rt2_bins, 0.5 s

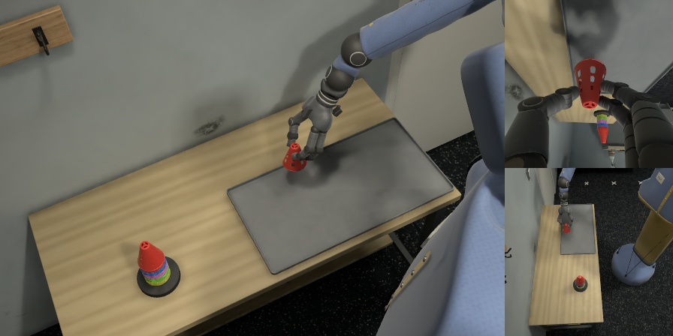R 678 -434 159, 26 46 -85, -87 50 1, 32, tips 0 -27 177, 15 29 178, -15 25 178. Base. Camera 56 487 1570, 39 -45 -80, -82 -57 -8

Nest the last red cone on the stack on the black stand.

0 151 201 157 127 129 128 227 128 128 128 128 128 128 128 128 128 128 128 128
